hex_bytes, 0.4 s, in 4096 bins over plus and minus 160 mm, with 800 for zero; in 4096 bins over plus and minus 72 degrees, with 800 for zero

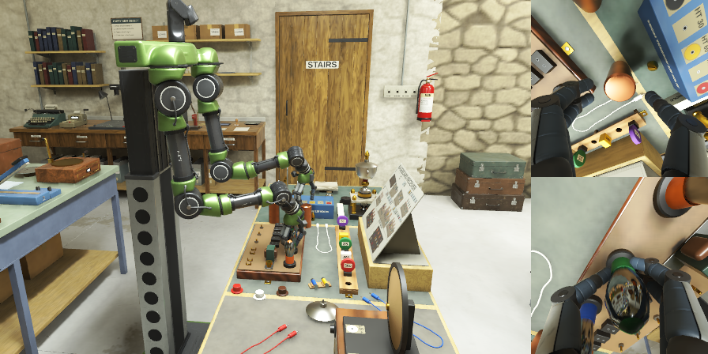R 102 728 1494, -4 100 -3, -84 -5 -54, 21, tips 0 -17 142, 12 22 146, -12 21 146. L 185 663 1843, 0 100 0, 74 0 67, 71, tips 0 45 145, 12 -43 146, -12 -44 147. Base. Camera 801, 0 29 96, 100 1 0

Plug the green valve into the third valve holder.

8117F9766800800800F1F8008008008008008008008008007F180C80B8008008006F0800800800800800800800800800800800800
